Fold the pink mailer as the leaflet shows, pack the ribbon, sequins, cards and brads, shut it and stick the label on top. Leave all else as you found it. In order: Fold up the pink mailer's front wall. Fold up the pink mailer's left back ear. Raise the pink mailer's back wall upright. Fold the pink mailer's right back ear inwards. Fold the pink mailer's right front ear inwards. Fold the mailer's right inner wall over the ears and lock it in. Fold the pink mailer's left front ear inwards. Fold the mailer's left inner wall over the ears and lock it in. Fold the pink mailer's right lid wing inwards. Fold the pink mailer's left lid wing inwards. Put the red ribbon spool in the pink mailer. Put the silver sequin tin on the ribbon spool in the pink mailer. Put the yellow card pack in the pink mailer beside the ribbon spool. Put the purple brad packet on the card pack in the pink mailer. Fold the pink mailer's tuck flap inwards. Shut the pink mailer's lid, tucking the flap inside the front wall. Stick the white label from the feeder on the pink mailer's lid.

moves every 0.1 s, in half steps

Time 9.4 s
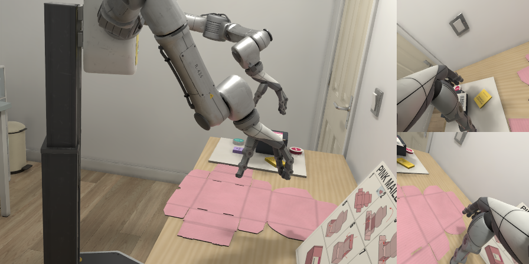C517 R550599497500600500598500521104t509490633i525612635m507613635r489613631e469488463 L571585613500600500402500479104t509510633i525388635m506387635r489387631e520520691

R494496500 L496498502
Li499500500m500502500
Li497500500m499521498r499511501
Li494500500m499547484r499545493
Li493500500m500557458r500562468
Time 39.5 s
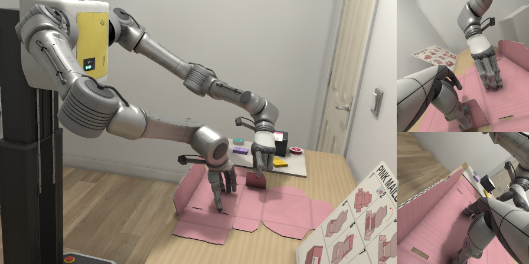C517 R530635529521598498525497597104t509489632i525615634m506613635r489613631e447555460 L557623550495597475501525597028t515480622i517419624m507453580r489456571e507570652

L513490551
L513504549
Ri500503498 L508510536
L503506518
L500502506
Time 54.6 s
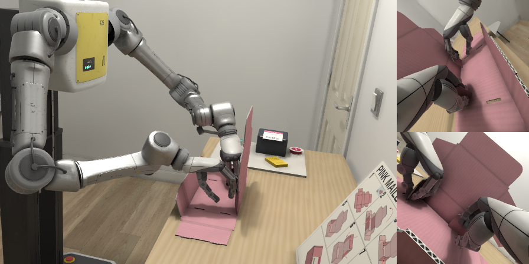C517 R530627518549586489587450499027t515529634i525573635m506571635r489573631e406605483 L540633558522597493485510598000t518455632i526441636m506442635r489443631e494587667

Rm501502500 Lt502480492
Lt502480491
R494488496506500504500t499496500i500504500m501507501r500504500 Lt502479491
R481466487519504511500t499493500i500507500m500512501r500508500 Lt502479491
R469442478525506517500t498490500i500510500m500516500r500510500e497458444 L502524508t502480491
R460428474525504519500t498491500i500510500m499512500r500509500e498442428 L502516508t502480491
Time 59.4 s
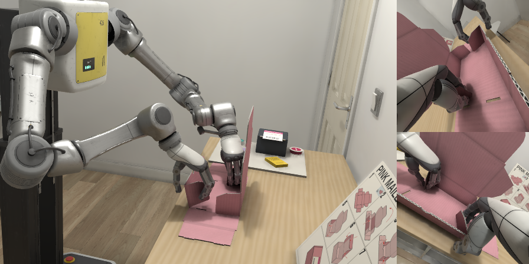C517 R506625518501600507598500480055t513516634i525588636m507586635r489586632e410593469 L541633559522597494484510598000t518455633i525441636m507442635r489443631e494586667

Ri500499499 Lt502479491
Lt502479491
Ri500499499 Lt502479491
R504502500i500499500 Lt502479491
Lt502479491
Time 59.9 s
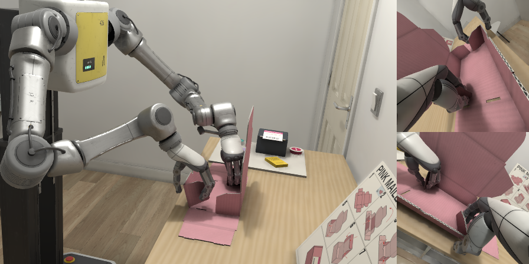C517 R507625518501600507598500480054t513516634i525586635m507586635r489586632e410593469 L541633559521597494484510598000t518455633i524441636m507442635r489443631e494586667

Lt502479491
Lt502479491
Lt502479491
Rt500502500m500498500r500498500 Lt502479491
R502500506t501505500m500494500r500494500 Lt502479491
R503500510498500500500t501509500m500491500r500491500 Lt502479491
R503500512496500500500t502510500m500490500r500490500 Lt502479491
R503500512t502510500m500490500r500490500 Lt502479491
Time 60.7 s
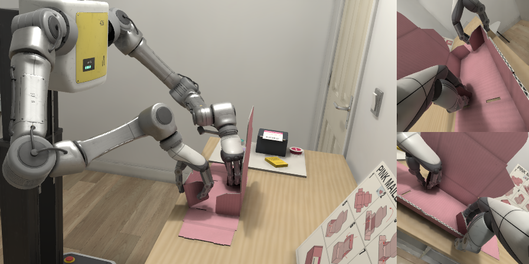C517 R507625519502600505598500480041t514524634i525586635m507577635r489577632e412593470 L541633559521597494484510598000t518455633i524441636m507442635r489443631e494586667

R503500514t502510500m500490500r500490500 Lt502479491
R503500514498500502500t500499500i500499500m500501500r500501500 Lt502479491
R503500512496500502500t500503498i500494499m500502499 Lt502479491
R505498512496498500500t500507497i499491499m500501499 Lt502479491
R505498512t500508498i500495500 Lt502479491
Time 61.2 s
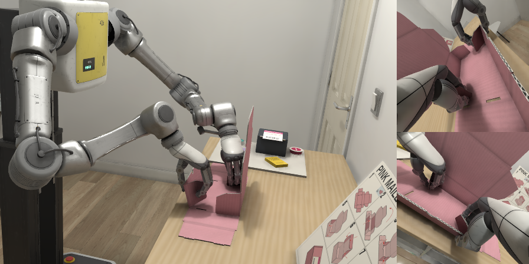C517 R507625522501600503598500480030t515530633i525581635m507572635r489574632e414594471 L541633559521597494484510598000t518455633i524441636m507442635r489443631e494586667

R503498512498500500500t500507499i500497500m500497500 Lt502479491
R503500512496500500500t500506499i500498500r500497500 Lt502479491
R503500512t499506499i500496500m500498500 Lt502479491
R505500512498500502500t499507498i500496499m500498499 Lt502479491
R505500510498500502500t499504499i500498500m500499500 Lt502479491
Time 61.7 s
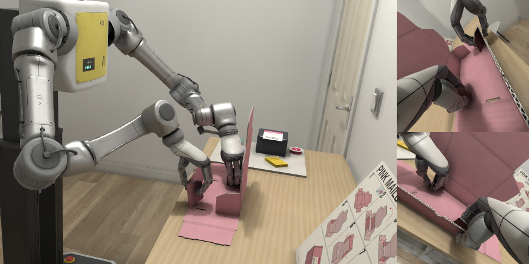C517 R508625524500600501598500481021t516535633i524577635m507569634r489572632e417595473 L541633559521597494484510598000t518455633i524441636m507442635r489443631e494586667

R502500506498500500500t499505499i500498500m500499500 Lt502479491
Rt499507498i500498500m500498500 Lt502479491
Rt499509497i500497499m500497499 Lt502479491
R502500502t498506498i500498499m500498499 Lt502479491
Rt497501500i500499500m500496499r500497500 Lt502479491
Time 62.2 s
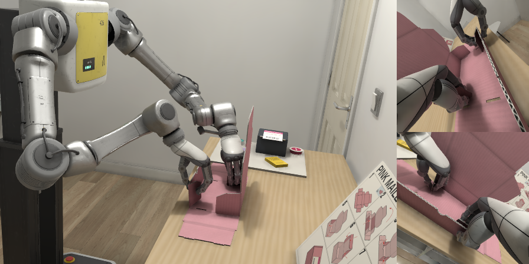C517 R508625525500600500598500481015t517539632i524574634m507567634r489572632e417596474 L541633559521597494484510598000t518455633i524441636m507442635r489443631e494586667

Rt498500501m500498500 Lt502479491
Rt500501500m500499500r500500499 Lt502479491
Rt500501499i500501500m500502500r500503500 Lt502479491
Rm500502500 Lt502479491
Rt500500499i500502500m500502500r500503501 Lt502479491
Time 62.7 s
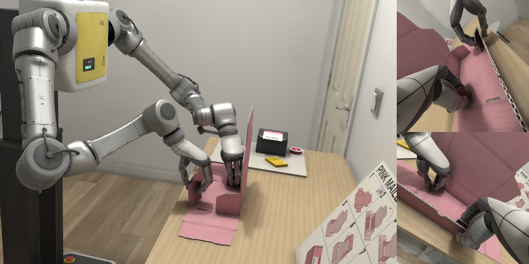C517 R508625525500600500598500481018t516537632i524574634m507568634r489572631e417596474 L541633559521597494484510598000t518455633i524441636m507442635r489443631e494586667

R502500500i500502500m500502500r500502500 Lt502479491
Rt500497500i500504500m500504500r500504500 Lt502479491
Rt498489501i500509500m500510500r500508500 Lt502479491
Rt497485502i500512501m500510501r500508500 Lt502479491
Rt498487502i501511501 Lt502479491
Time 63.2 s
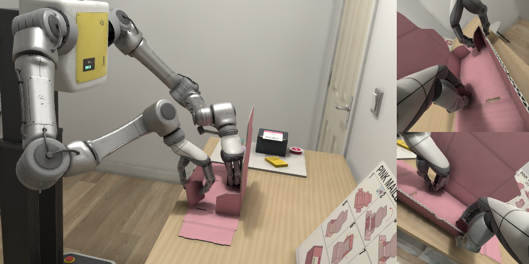C517 R508625525500600500598500481039t515526633i524585635m507578635r489580632e418596474 L541633559521597494484510598000t518455633i524441636m507442635r489443631e494586667

Rt499494501 Lt502479491
Rt500499500i501500500m500501500 Lt502479491
Ri500497500 Lt502479491
R500496502498500492500i500496500 Lt502479491
R502492502497500484500i499496500r500499500 Lt502479491
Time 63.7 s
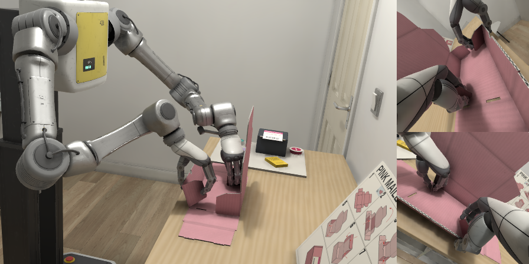C517 R509625525502600499598497481048t514521634i525589635m507581635r489582632e417596474 L541633559521597494484510598000t518455633i524441636m507442635r489443631e494586667

R500486502496500474500t500502500i499498500m500499500r500498500 Lt502479491
R500480502494500470500t501510498i499496499m500497499r500497500 Lt502479491
R498474502492500466500t501518496i500492499m499494498 Lt502479491
R498472502494500468500t501518496i500492499e466508502 Lt502479491
R498470502497500478500t500511498m500494499 Lt502479491
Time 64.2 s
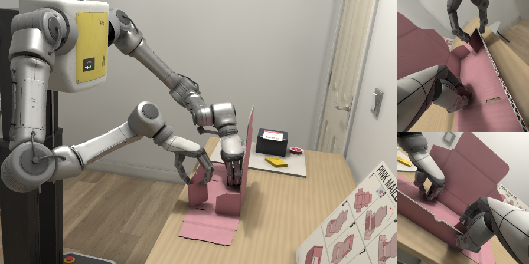C517 R509620525526597495595474481033t515530632i524581635m506577634r489579632e408599475 L541633559521597494484510598000t518455633i524441636m507442635r489443631e494586667

R500468498497498490500t499503500i500499500m500497500r500496500 Lt502479491
R501458482498490508500t497485503i501502501m500506502r500501500 Lt502479491
R498450472499484520500t497483503i501503501m500508502r500504500 Lt502479491
R499462480499488516500t498488502i500502501 Lt502479491
Lt502479491
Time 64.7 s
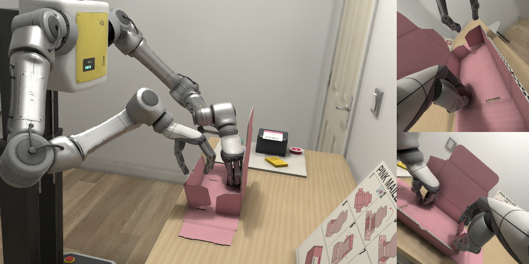C517 R509609521525597495596475489042t514522634i525581635m506580635r489581632e411591467 L541633559521597494484510598000t518455633i524441636m507442635r489443631e494586667

R500498500 Lt502479491
Lt502479491
Lt502479491
Rt499497500i499505501m500494497r500498499 Lt502479491
Rt498487501i497516502m499478484r499482492 Lt502479491
Rt496477500i494522500m499471466r499465471 Lt502479491
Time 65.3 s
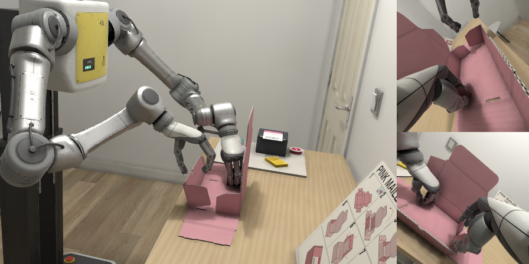C517 R508609521524597495596476489048t513515635i523589637m506571629r488575629e411591467 L541633559521597494484510598000t518455633i524441636m507442635r489443631e494586667

Rt496476498i494522497m501476454r500466451 Lt502479491
Rt498484497i495515497m501489468r500482456 Lt502479491
Rt499492498m501497483r501496476 Lt502479491
Rm500500494r501501490 Lt502479491
Rr501501495 Lt502479491
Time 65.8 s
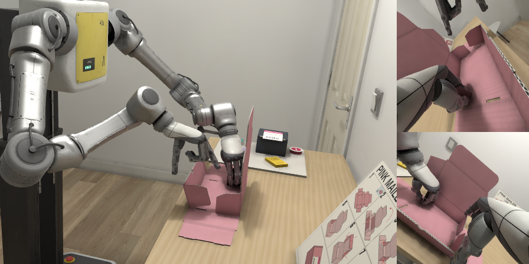C517 R508609521524597495596476489073t509490633i516613634m506547582r489542575e411591467 L541633559521597494484510598000t518455633i524441636m507442635r489443631e494586667

R502500496500496500500t501505501i500498501 Lt502479491
R503502478502484504500t502509501i500494501m500500499r500501499 Lt502479491
R506504460502470506500t502511501i500492501e470432438 Lt502479491
R505504450502464506500t502511500i500491500 Lt502479491
R505504448504462506500t502510498i500491500 Lt502479491
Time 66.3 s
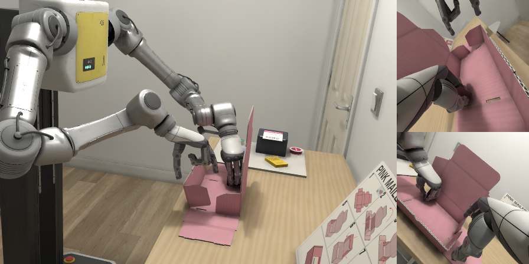C517 R509610514521598500598479506056t511503634i517603635m506547580r489544572e406579457 L541633559521597494484510598000t518455633i524441636m507442635r489443631e494586667

R505504448504462506500t502510495i500490499 Lt502479491
R507502449504464506500t502510492i499490495 Lt502479491
R507502449504464506500t503509491i500490492 Lt502479491
R507504447502464506500t501504495i500491490 Lt502479491
R507504447502462508500t501502497i500496495 Lt502479491
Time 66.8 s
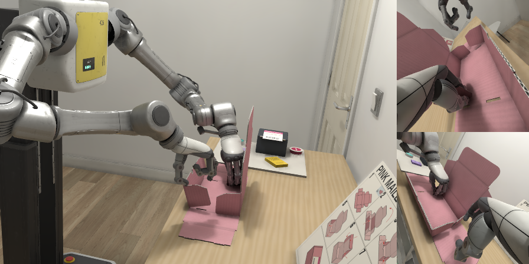C517 R510611501514599508591484538032t514518624i516585627m506547580r489544572e404555445 L541633559521597494484510598000t518455633i524441636m507442635r489443631e494586667

R509502447504464508500i500496497 Lt502479491
R511502447504464506500t500501499 Lt502479491
R509506449502464504500t500501499 Lt502479491
R509512457502464502500t500501502i501497499r500500499 Lt502479491
R510518465504464502500t500508500i501492498m500500497r500500497 Lt502479491
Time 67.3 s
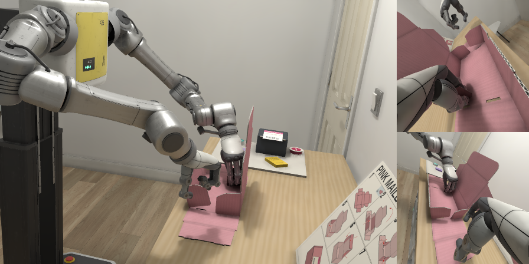C517 R511613488507599514575486565029t514519623i517580623m506547580r489544571e412536441 L541633559521597494484510598000t518455633i524441636m507442635r489443631e494586667

R512524473504464500500t500500501i500499500m501500500r500499500 Lt502479491
R513530479504462496500t500499499i499504501m500500501r500500501 Lt502479491
R513536483504462494500i499505501e539550520 Lt502479491
R513540483506464494500e543550523 Lt502479491
R515540483504464492500e546548527 Lt502479491
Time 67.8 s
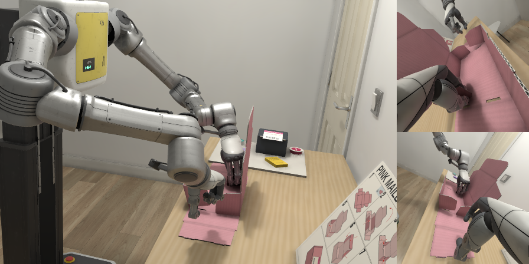C517 R514621482505598521549480585028t515520623i516581624m506547580r489544571e421548446 L541633559521597494484510598000t518455633i524441636m507442635r489443631e494586667

R515540485504464492500 Lt502479491
R515540485504464492500 Lt502479491
R513538487504468494500 Lt502479491
R510522491502480496500 Lt502479491
R504508498 Lt502479491
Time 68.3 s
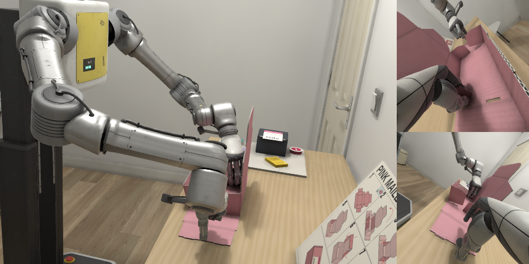C517 R518630478505596526523473594028t515520622i516581624m506547580r489544571e434558454 L541633559521597494484510598000t518455633i524441636m507442635r489443631e494586667

Lt502479491r500503499
R500500502 Lt502479491
R502502502 Lt502479491
R502512502 Lt502479491
R502522502 Lt502479491
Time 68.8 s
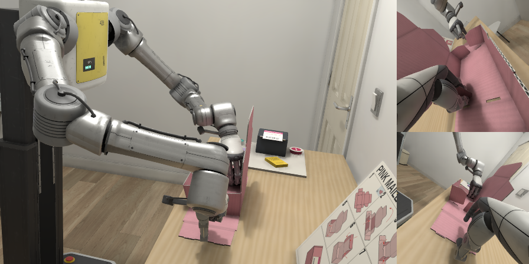C517 R518632478505597526522474594028t515520622i516581624m506547580r489544571e434559454 L541633559521597494484510598000t518455633i524441636m507442635r489443631e494586667

R500524502 Lt502479491
R500518504 Lt502479491
R503508512 Lt502479491
R503502516 Lt502479491
R503500518 Lt502479491
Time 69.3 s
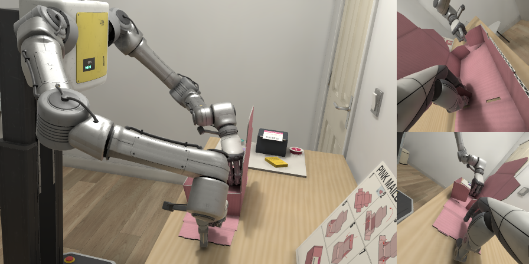C517 R518635479505597525522474594029t514518622i516581624m506547580r489544571e435561456 L541633559521597494484510598000t518455633i524441636m507442635r489443631e494586667

R503500516t500502500 Lt502479491
R503502512t501505500 Lt502479491
R503502510 Lt502479491
Rt501508500 Lt502479491
R502502508t502509499 Lt502479491
R502498506t502511499 Lt502479491
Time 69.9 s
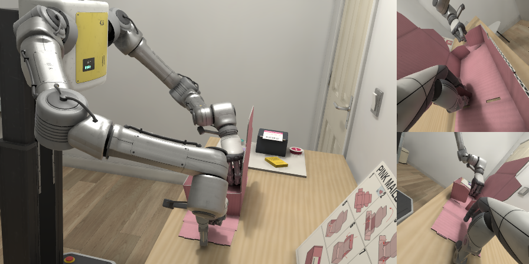C517 R518635480505597525523475594033t514515623i516581624m506547580r489544571e435561456 L541633559521597494484510598000t518455633i524442636m507442635r489443631e494586667

R502492506t502511499 Lt502479491
R502486508t502512499 Lt502479491
R503484510t502512499 Lt502479491
R503482510t502513498e504488496 Lt502479491
R503480512t502514498 Lt502479491
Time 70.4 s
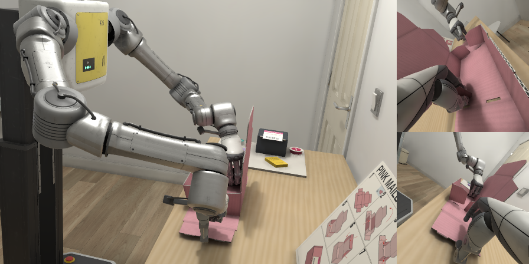C517 R518633480505597525523475594032t514516623i516581624m506547580r489544571e434559454 L541633559521597494484510598000t518455633i524442636m507442635r489443631e494586668

R503476516t503514498 Lt502479491
R503474520t503515498 Lt502479491
R505472524t503515497 Lt502479491
R506470528t503516497 Lt502479491
R506472534 Lt502479491
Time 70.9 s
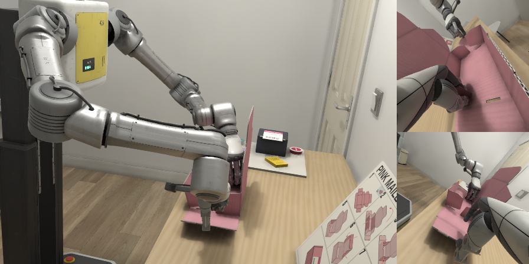C517 R519626482505597524523475594030t514518622i516581624m506547580r489544571e433555452 L541633559521597494484510598000t518455633i524442636m507442635r489443631e494586668

R506476538t503515498 Lt502479491
R506482536t502513499 Lt502479491
R504492528 Lt502479491
R498506502t501504502 Lt502479491r500504498
R492520474t500499503 Lt502479491
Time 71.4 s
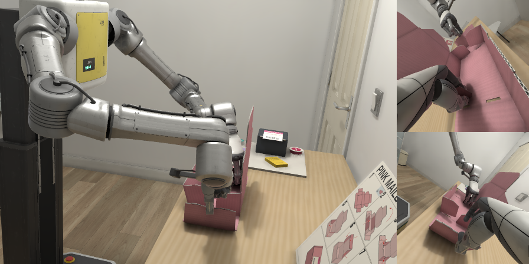C517 R520620488505597525522475594015t517532619i516581624m506547580r489544571e433554452 L541633559521597494484510598000t518455633i524441636m507442635r489443631e494586667

R489540453t499496503e504514508 Lt502479491
R489558451t499494503 Lt502479491r500503499
R494562470t499495502 Lt502479491
R497552490t499495501 Lt502479491
R500530500t499496501 Lt502479491
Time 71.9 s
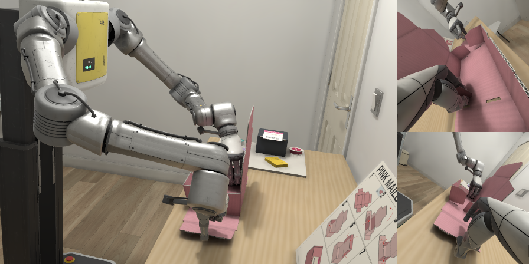C517 R518632478505596526522474594025t515523623i516581624m506547580r489544571e435559455 L541633559521597494484510598000t518455633i524441636m507442635r489443631e494586667

Rt499497500 Lt502479491
Lt502479491
Lt502479491
Rt500500499 Lt502479491
Lt502479491
Lt502479491
R502502502 Lt502479491
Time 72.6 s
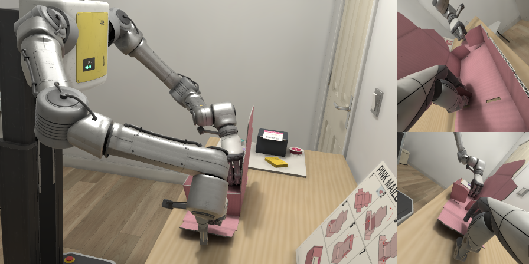C517 R518634478505597526522474594027t515521622i516581624m506547580r489544571e435560455 L541633559521597494484510598000t518455633i524441636m507442635r489443631e494586667

R502508502 Lt502479491
R502512504 Lt502479491
R501508512 Lt502479491
R503502516 Lt502479491
R503500516 Lt502479491
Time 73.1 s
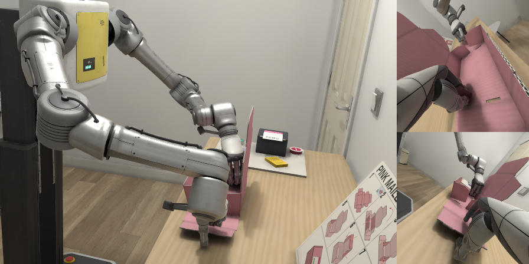C517 R518636480505597526522474594027t515521622i516581624m506547580r489544571e435561456 L541633559521597494484510598000t518455633i524441636m507442635r489443631e494586667

R503500514 Lt502479491
R501500510 Lt502479491
Lt502479491
Lt502479491
R502498500 Lt502479491
R502494498 Lt502479491
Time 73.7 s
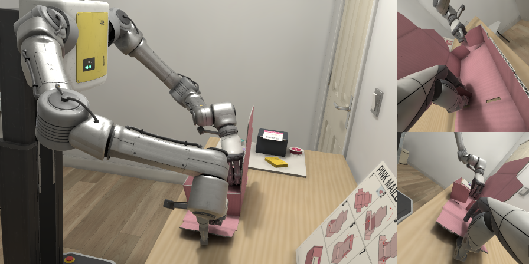C517 R518635482505597526522474594027t515521622i516581624m506547580r489544571e435561456 L541633559521597494484510598000t518455633i524441636m507442635r489443631e494586667

R500488498 Lt502479491
R500486500 Lt502479491
R500486502 Lt502479491
R502484504 Lt502479491
R502480506 Lt502479491
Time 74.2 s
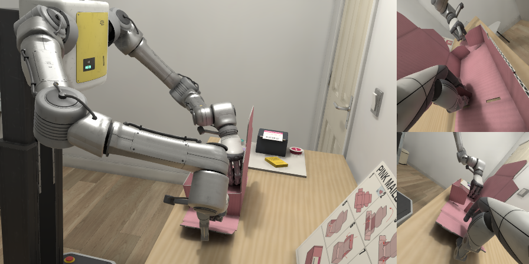C517 R518633481505597526522474594027t515520622i516581624m506547580r489544571e434560455 L541633559521597494484510598000t518455633i524441636m507442635r489443631e494586667

R502476508e500486494 Lt502479491
R503474510e500482492 Lt502479491
R503472516 Lt502479491
R503470520 Lt502479491
R505470524 Lt502479491
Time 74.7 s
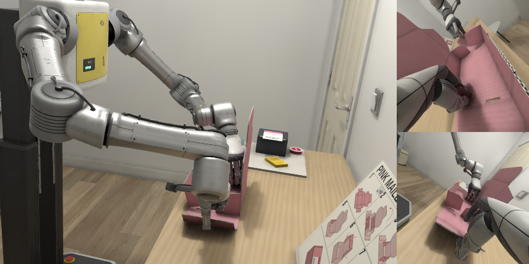C517 R519626484505597525522474594028t515520622i516581624m506547580r489544571e433556452 L541633559521597494484510598000t518455633i524441636m507442635r489443631e494586667

R506472526 Lt502479491
R506478526 Lt502479491
R503484518 Lt502479491
R500498494 Lt502479491
R496514470 Lt502479491
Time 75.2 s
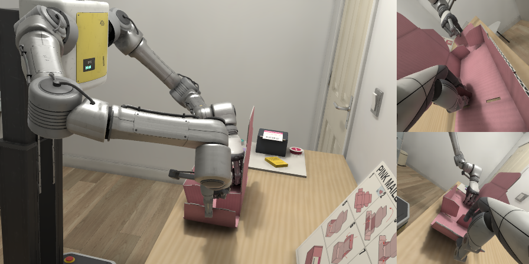C517 R520621488505597525522474594028t515520622i516581624m506547580r489544571e433554452 L541633559521598494484510598000t518455633i524441636m507442635r489443631e494586667

R491536452 Lt502479491
R491550448 Lt502479491
R492556466e515520515 Lt502479491
R497548488 Lt502479491
R502528502 Lt502479491
